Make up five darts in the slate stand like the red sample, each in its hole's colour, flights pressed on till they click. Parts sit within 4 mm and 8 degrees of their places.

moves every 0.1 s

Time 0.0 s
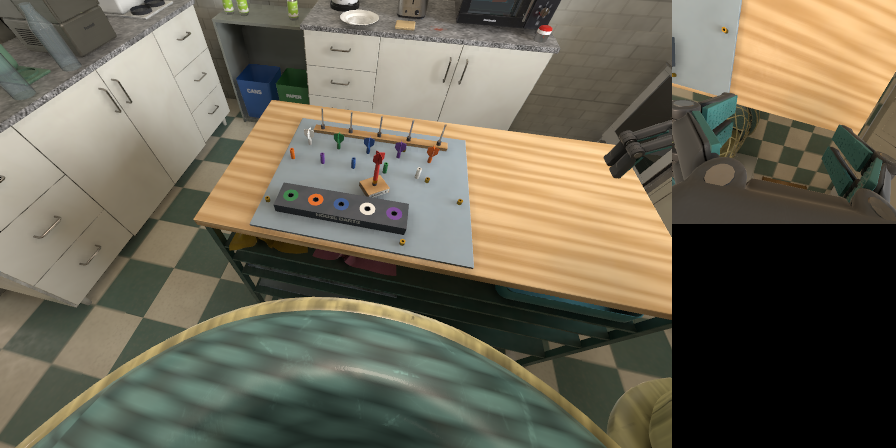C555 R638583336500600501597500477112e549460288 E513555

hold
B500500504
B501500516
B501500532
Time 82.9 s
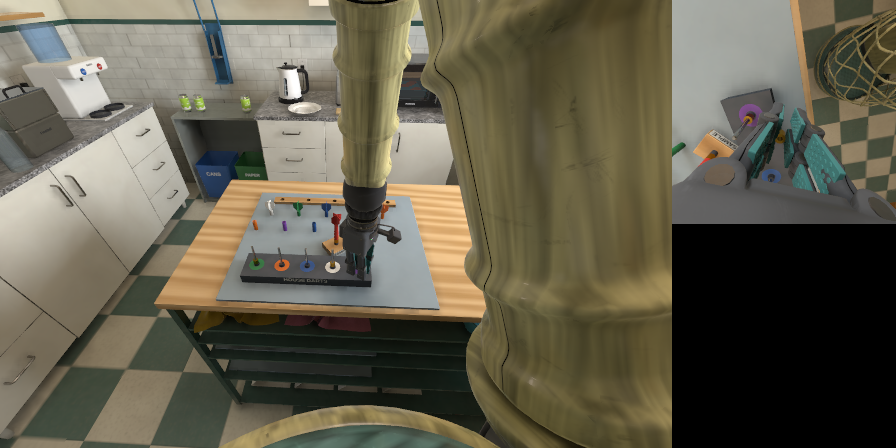C541 R515631364501600500453500412012e513467311 E477541

R456476527500467501500
R456480526500466501500
R459484524500466501500
R464488521500468501500
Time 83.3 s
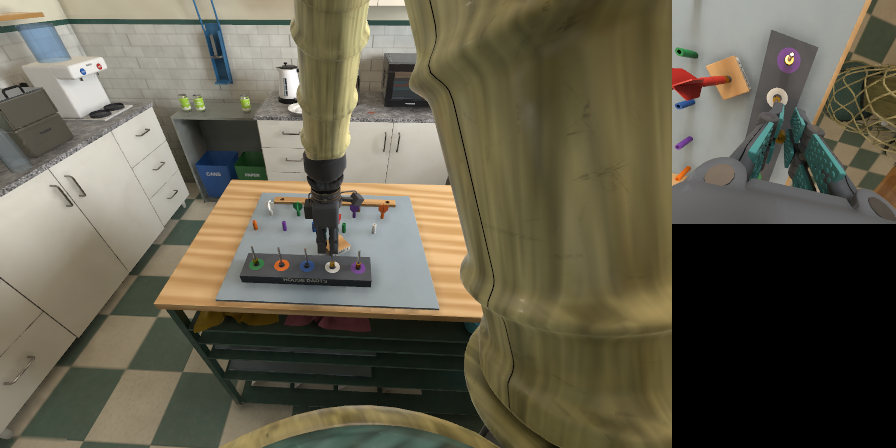C541 R496622375501600500503500400012e509467307 E477541

R471491517500472501500
R478494513500477501500
R485496509500485501500e509501509
R491498505500492501500
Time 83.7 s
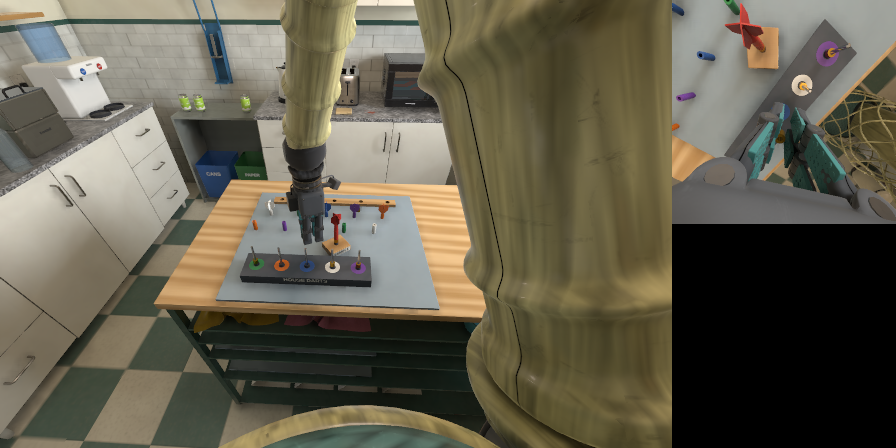C541 R487620380500600499532499405012e512467311 E477541

R496499502
hold
hold
hold
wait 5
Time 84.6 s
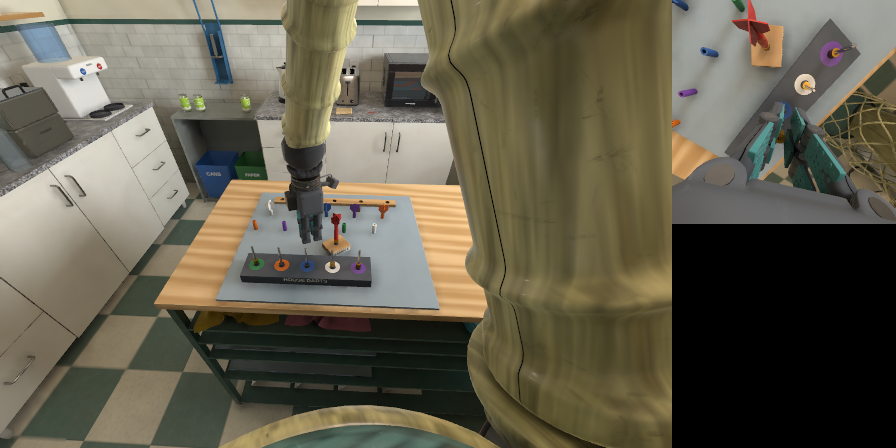C541 R487620381500600500534500406012e513467312 E477541

R501500499
hold
hold
hold
R500508499
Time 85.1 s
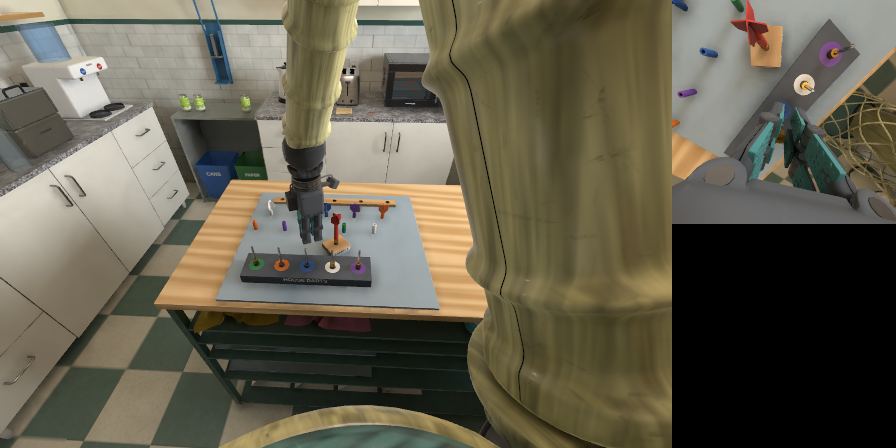C541 R487620380500600500534500406012e513467311 E477541

R500515497
R500515498
R500511499
R500509499
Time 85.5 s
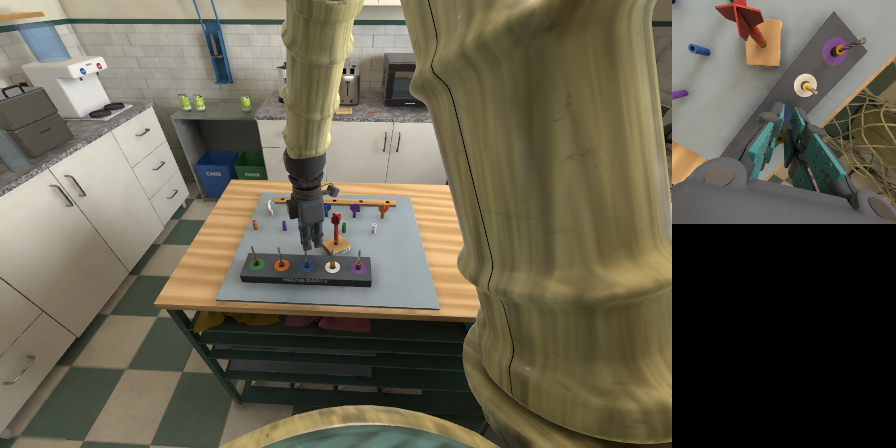C541 R487626380500600499534500406012e511470315 E477541

R500508499
hold
R500501500
hold
